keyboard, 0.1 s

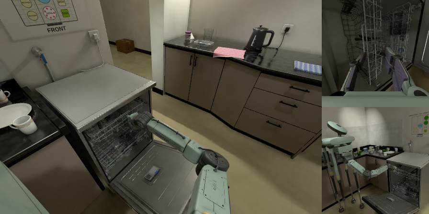R -213 642 642, -54 61 57, 46 79 -41, 50. Base. Head 32 39. Camera 1347, 0 63 78, 100 0 0

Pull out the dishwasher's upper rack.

> a8 r3 w13 i1 j1
